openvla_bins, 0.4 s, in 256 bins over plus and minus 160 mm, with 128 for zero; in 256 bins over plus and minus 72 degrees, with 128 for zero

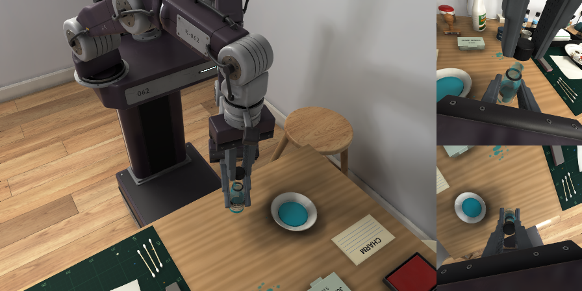R 43 52 738, 0 71 70, -94 24 -24, 23. L 43 125 797, 7 96 -25, -100 5 -6, 32. Camera 727, 0 -71 -71

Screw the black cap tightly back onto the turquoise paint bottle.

128 128 128 128 128 128 1 128 128 128 128 128 128 53
